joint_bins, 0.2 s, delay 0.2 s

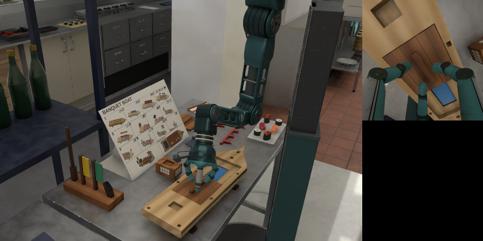R joints -64 -4 118 19 -83 146, 199 296 101, 6 -5 -100, 16 -99 6, 45, tips 0 -34 154, 26 15 152, -25 15 153. Torso joints 766. Base. Camera -15 1223 831, 26 -85 -46, -95 -31 2

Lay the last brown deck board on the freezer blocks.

145 123 154 124 103 93 73 128 129 128 128 128 128 128 128 128 128 128 128 128
